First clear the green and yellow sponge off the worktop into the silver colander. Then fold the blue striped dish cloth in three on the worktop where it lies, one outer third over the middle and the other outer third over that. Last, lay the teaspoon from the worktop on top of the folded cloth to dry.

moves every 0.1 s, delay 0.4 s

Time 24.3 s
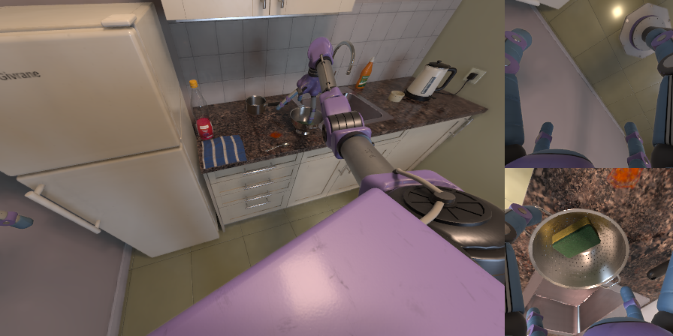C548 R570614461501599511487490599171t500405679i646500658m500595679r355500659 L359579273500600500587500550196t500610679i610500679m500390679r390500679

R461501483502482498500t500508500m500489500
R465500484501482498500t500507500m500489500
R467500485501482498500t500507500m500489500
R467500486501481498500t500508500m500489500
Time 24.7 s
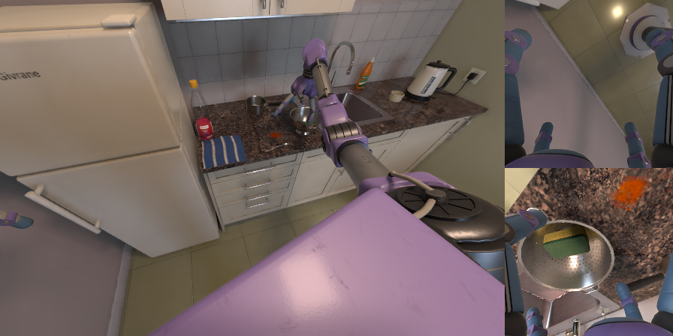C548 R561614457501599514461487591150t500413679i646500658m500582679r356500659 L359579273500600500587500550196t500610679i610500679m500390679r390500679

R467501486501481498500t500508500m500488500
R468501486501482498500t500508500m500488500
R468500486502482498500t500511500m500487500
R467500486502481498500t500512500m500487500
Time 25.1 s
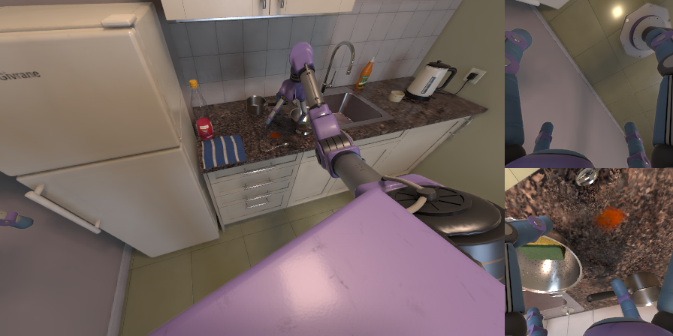C548 R546614450501598518437487577127t500422679i646500658m500569679r356500659 L359579273500600500587500550196t500610679i610500679m500390679r390500679

R467501486501481498500t500512500m500487495
R468501486501482498500t500513499m500487489
R469503486502482498500t500513500m500488487
R470505487502481498500t500512496m500488489
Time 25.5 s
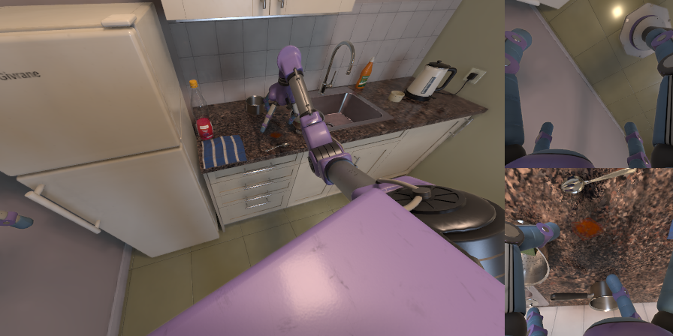C548 R534614445499598520420487559104t500432679i646500658m500556679r356500659 L359579273500600500587500550196t500610679i610500679m500390679r390500679

R468510487500482497500t500512491m500488494
R466517486497482497500t500511488m500489497
R465523485496482497500t500512489m500488499
R465529485495482496500t500511493m500494500
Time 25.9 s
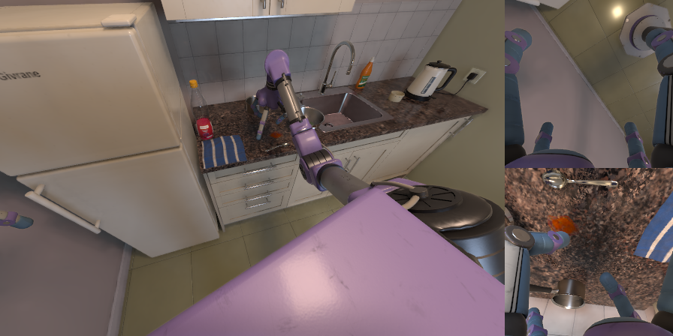C548 R518615438496597523405489530065t500451679i646500658m500536667r356500659 L359579273500600500587500550196t500610679i610500679m500390679r390500679

R465532486495483496500m500495500
R466532486495483496500t500505499
R471528488496485497500t500504500
R476522490497488498500t500504500
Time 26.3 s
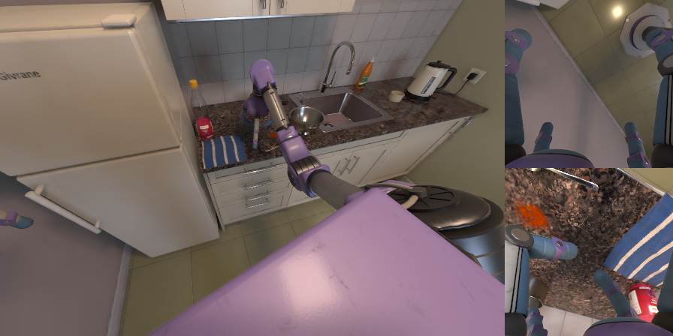C548 R503623431495598518400495503035t500467665i646500658m500522663r356500659 L359579273500600500587500550196t500610679i610500679m500390679r390500679

R485513494498493499500t500506500
Rt500506500
R499501500500500500500t500501499i499500501m500497498r499500499
Rt500501500i500500499m500499500r498500498
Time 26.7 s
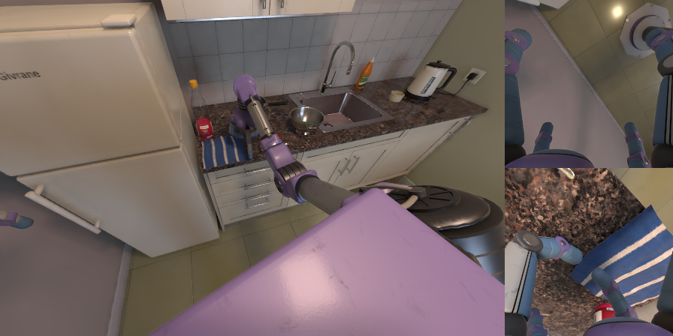C548 R490636426498599510402500479025t500475663i646500658m500519663r356500659 L359579273500600500587500550196t500610679i610500679m500390679r390500679

R500500500t500501500i500500499
Ri501500499
hold
hold
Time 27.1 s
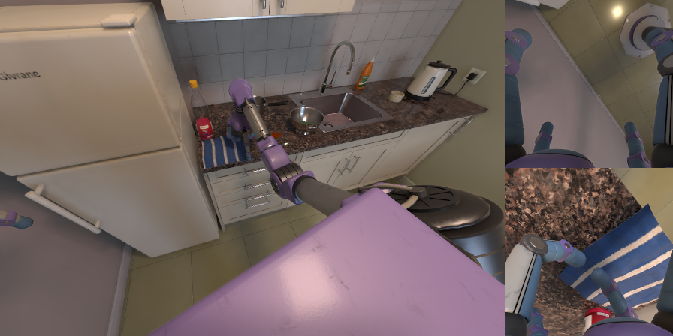C548 R487638424498600508403500475019t500480663i646500658m500518662r356500659 L359579273500600500587500550196t500610679i610500679m500390679r390500679

R500507500
R500515500
R500518499500499500500
R500516499
R500515499
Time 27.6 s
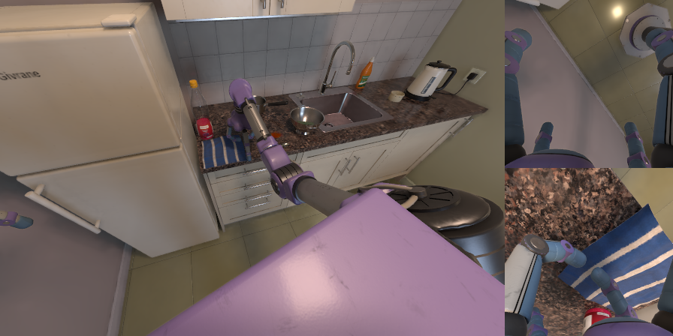C548 R487638424498600509403500475018t500481663i646500657m500518663r356500659 L359579273500600500587500550196t500610679i610500679m500390679r390500679

R500513500
R500512500
R500510500
R500507500
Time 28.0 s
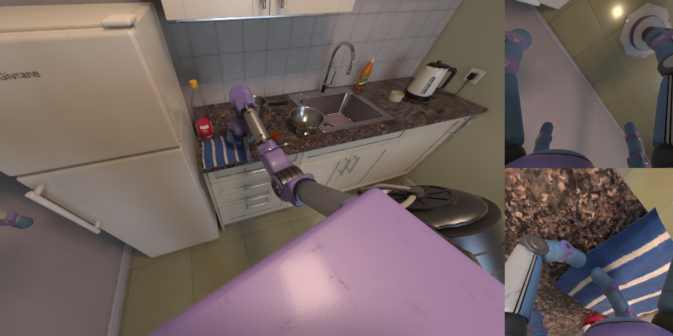C548 R487645424498600508403500474018t500481663i646500657m500518663r356500659 L359579273500600500587500550196t500610679i610500679m500390679r390500679

hold
Rm500501500
hold
hold
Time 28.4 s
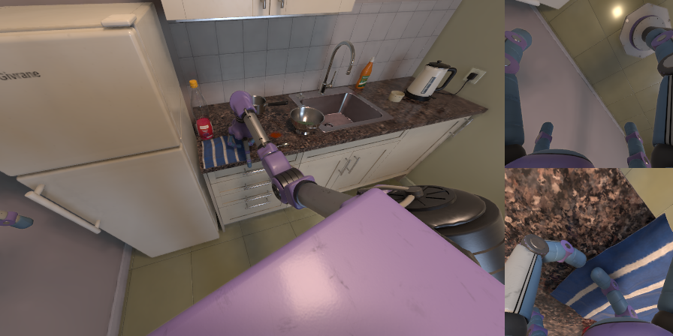C548 R487650424498600508403500474018t500481663i646500657m500518663r356500659 L359579273500600500587500550196t500610679i610500679m500390679r390500679

R500501500
hold
R500502500m500501501
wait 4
Rt500505500m500496501r498500498
hold
Rt500505500m500496500
Rt500505501m500496501
Rm500496501
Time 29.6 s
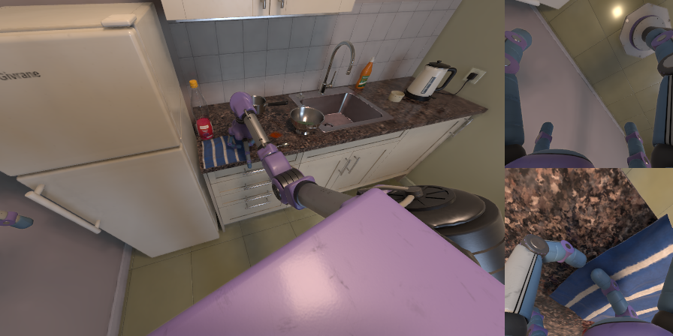C548 R487651424498600509403500474017t500482663i646500657m500518662r356500660 L359579273500600500587500550196t500610679i610500679m500390679r390500679

Rt500504501m500496501
Rt500505500m500496500
Rm500496501
Rt500505501m500495502
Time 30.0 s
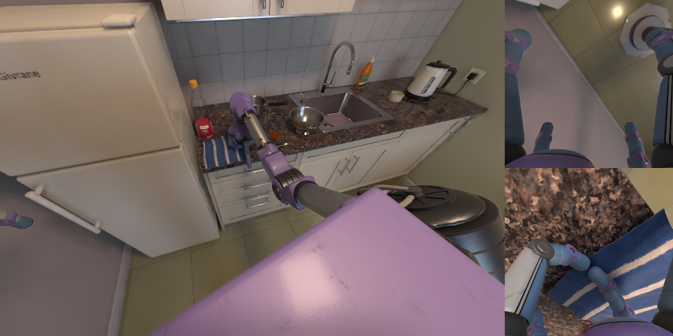C548 R487651424498600509403500474003t500489662i646500657m500512662r357500660 L359579273500600500587500550196t500610679i610500679m500390679r390500679

R500503500t500505500m500494501
Rm500493500
Rt500508493i497500503m500488491r499500499
Rt500514487i493500506m500479482r502500502
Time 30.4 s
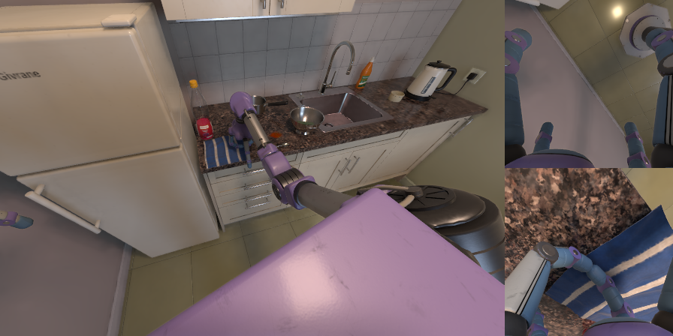C548 R487650424498600509403500474000t500493664i646500657m500509664r357500660 L359579273500600500587500550196t500610679i610500679m500390679r390500679

R504503500t500518482i492500506m500473475r506500505
R511496502i492500506r508500506
R512488502i492500506r509500506
R504480501t500517484i492500505r507500505
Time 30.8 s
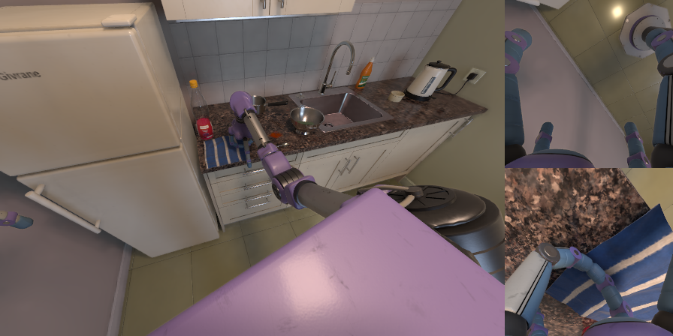C548 R487650425498600509403500474000t500494665i645500659m500507665r358500661 L359579273500600500587500550196t500610679i610500679m500390679r390500679

R491478498499501500500i492500505r508500505
R479480495i492500505r508500505
R471484493t500504496i493500504m500493494r504500502
R467488492i499500501r499500499
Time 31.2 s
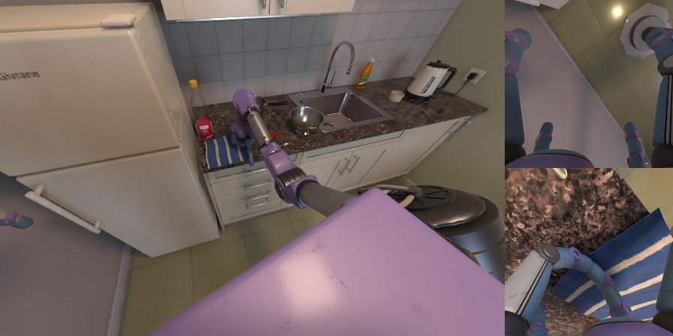C548 R490647425498600509403500474000t500494664i634500667m500507664r368500668 L359579273500600500587500550196t500610679i610500679m500390679r390500679

R466494491t500504495i498500501r501500500
R466502491i491500504m500492493r509500504
R467510491t500504496i491500504m500493494r509500504
R469516492t500502497i491500504m500496496r509500504
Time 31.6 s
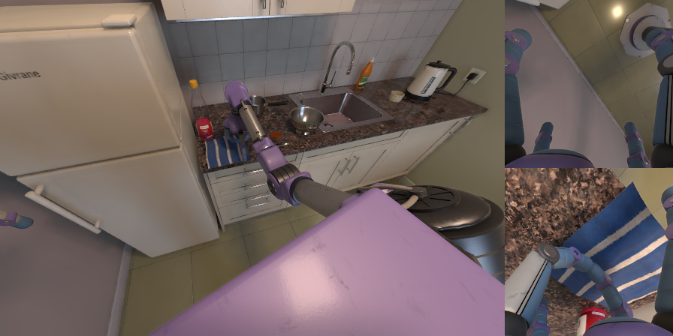C548 R481639423498600508403500475000t500493664i625500672m500507665r375500673 L359579273500600500587500550196t500610679i610500679m500390679r390500679

R475519494t500501498i499500501m500498497r501500501
R483516496i507500497r494500497
R490511497i511500495r490500495
Ri510500495r490500495
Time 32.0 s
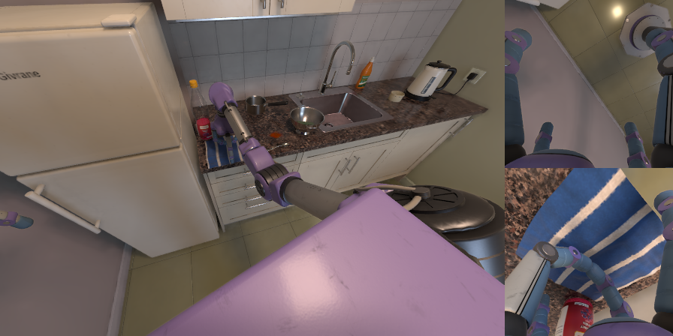C548 R467641419498600507403500475000t500493664i618500675m500507663r382500676 L359579273500600500587500550196t500610679i610500679m500390679r390500679

Ri507500496r492500496
Ri505500497r495500497
Rm500498498
R504499501t500499499i503500498m500500499r497500498
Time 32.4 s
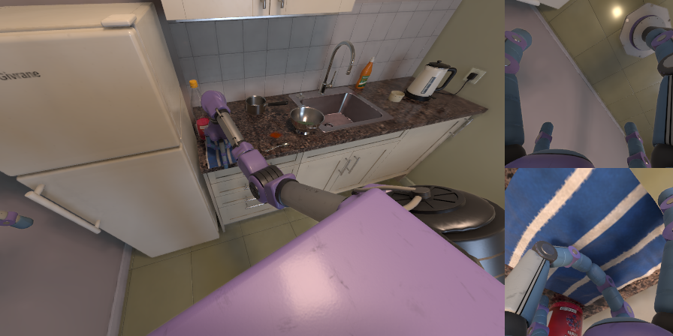C548 R460647417498600508403500475000t500492663i624500673m500508663r376500673 L359579273500600500587500550196t500610679i610500679m500390679r390500679

R511495503t500491500i508500495m500508500r492500494
R521493506t500484500i513500490m500516500r487500490
R531492508501499500500t500484501i512500490m500517501r487500490
R538495509t500490500i508500493
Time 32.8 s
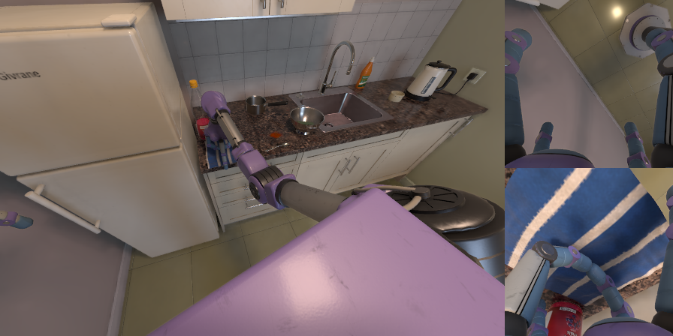C548 R460647417498600508403500475000t500492663i630500669m500508663r370500669 L359579273500600500587500550196t500610679i610500679m500390679r390500679

R541498511t500497500
R539502511m500501500
R533505509
R524509506
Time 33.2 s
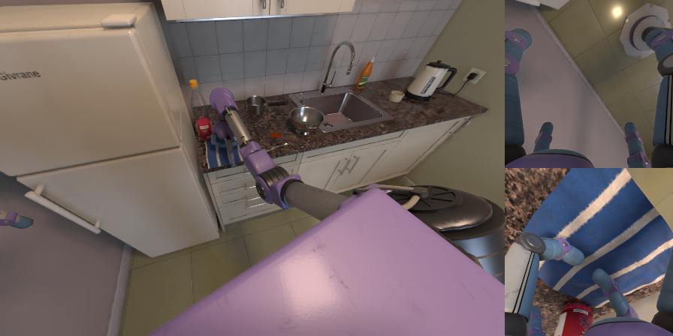C548 R471644420498600509403500475029t500475663i643500660m500523663r356500659 L359579273500600500587500550196t500610679i610500679m500390679r390500679

R515511504t500501500m500499500
R507511502
R502512500t500501500m500499500
R500510500
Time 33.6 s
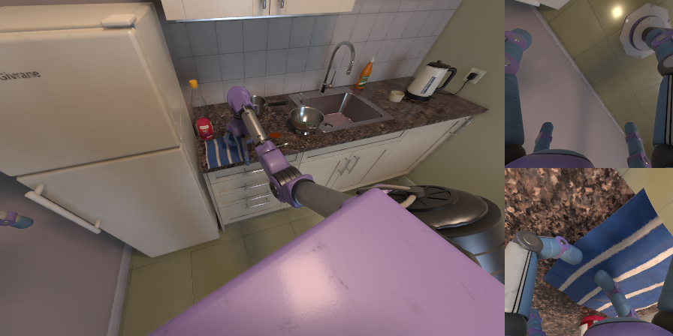C548 R486645424498600509403500475033t500474663i646500657m500526663r354500658 L359579273500600500587500550196t500610679i610500679m500390679r390500679

R500505500
hold
hold
hold
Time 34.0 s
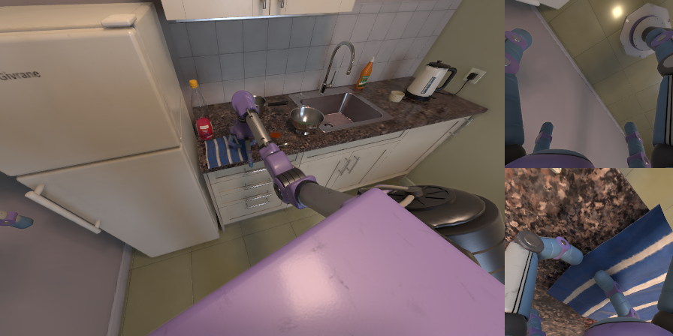C548 R489650425498600509403500475031t500475663i646500657m500525663r354500658 L359579273500600500587500550196t500610679i610500679m500390679r390500679

R500501500
R500502500
R500503500
Rm500501501
R500503500m500501502
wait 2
Rm500502503
Rt500500501
hold
R500504500m500503503
hold
Rt500505500m500496501
R500503500
Rt500504500m500496501
Rt500504501m500497502
Rt500504501m500497502
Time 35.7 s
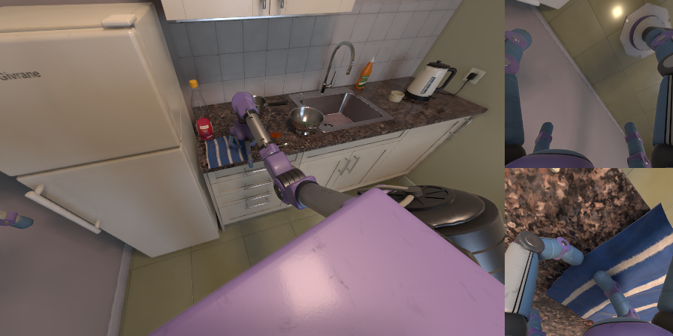C548 R489651425498600509403500475028t500476663i646500657m500524662r354500658 L359579273500600500587500550196t500610679i610500679m500390679r390500679

Rt500504501m500497502
Rt500504500m500496501
Rt500504500m500496501
Rt500504500m500497501
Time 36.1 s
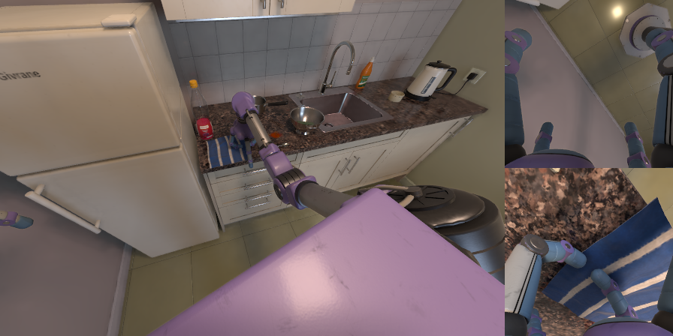C548 R489651425498600509403500475016t500482662i646500657m500517661r354500658 L359579273500600500587500550196t500610679i610500679m500390679r390500679

Rt500504501m500497502
Rt500504501m500497502
R500503499t500504501m500497502
Rt500505500m500501501
